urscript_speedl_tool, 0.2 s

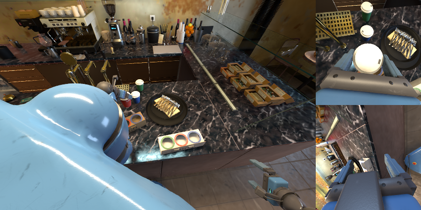R 449 611 113, 2 71 71, -2 71 -71, 94. L -228 547 562, 15 79 59, 97 0 -26, 81. Base. Head 41 49. Camera 1709, 0 75 66, 100 0 0

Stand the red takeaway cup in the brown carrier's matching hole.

speedl(in_tool([0.000, 0.000, 0.000, 0.00, 0.00, 0.00]), a=5) # right
rq_move(0) # right
speedl(in_tool([-0.184, 0.011, -0.015, -0.01, 0.00, 0.02]), a=5) # left
rq_move(44) # left
set_base([0.000, 0.000, 0.00])
set_head([0.00, 0.00])
